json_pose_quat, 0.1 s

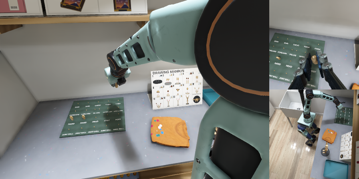R 532 271 1109, 58 24 -78, 54 -83 15, 15. Base. Head 3 39. Camera 6 139 1493, 78 4 -63, 5 -100 0
{"arm": {"position": [0.532, 0.271, 1.109], "rotation": [0.025, -0.896, -0.291, -0.333], "gripper": 0.015}, "base": [0.000, 0.000, 0.000], "head": [0.050, 0.680]}

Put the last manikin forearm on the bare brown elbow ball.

{"arm": {"position": [0.525, 0.222, 1.131], "rotation": [0.019, -0.892, -0.306, -0.331], "gripper": 0.000}, "head": [0.052, 0.680]}
